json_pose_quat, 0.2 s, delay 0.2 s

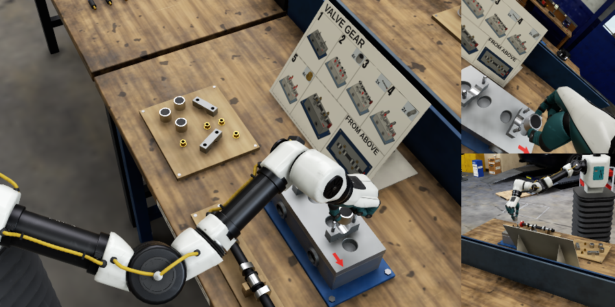R 459 -694 180, 0 1 -100, 84 -54 0, 15, tips 15 26 124, 15 66 125, 7 45 63, -10 42 56, -22 42 51. Base. Camera -272 -834 1197, 56 31 -76, 49 -87 0
{"arm": {"position": [0.459, -0.694, 0.180], "rotation": [0.002, -0.876, -0.482, -0.003], "gripper": 0.015, "thumb": [0.015, 0.026, 0.124], "index": [0.015, 0.066, 0.125], "middle": [0.007, 0.045, 0.063], "ring": [-0.010, 0.042, 0.056], "little": [-0.022, 0.042, 0.051]}, "base": [0.000, 0.000, 0.000]}

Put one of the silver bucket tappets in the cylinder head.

{"arm": {"position": [0.454, -0.718, 0.128], "rotation": [-0.001, -0.885, -0.466, 0.000], "gripper": 0.000, "thumb": [0.016, 0.040, 0.121], "index": [0.017, 0.051, 0.121]}, "base": [0.000, 0.000, 0.001]}
